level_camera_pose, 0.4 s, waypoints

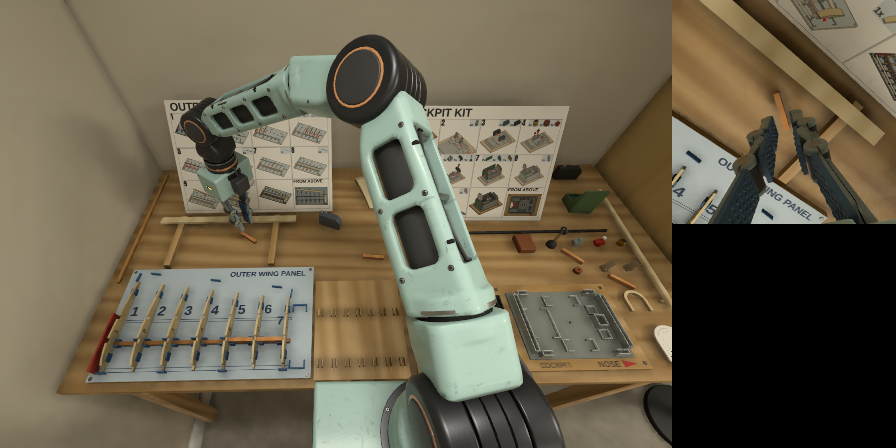R -235 610 496, 0 100 -1, 57 1 82, 18. Base. Head -1 52. Camera 1536, 0 78 62, 100 0 0
R441653374500600499557501582018 B500500500 E500500

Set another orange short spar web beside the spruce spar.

R441652374500600500556500583018 B497501500
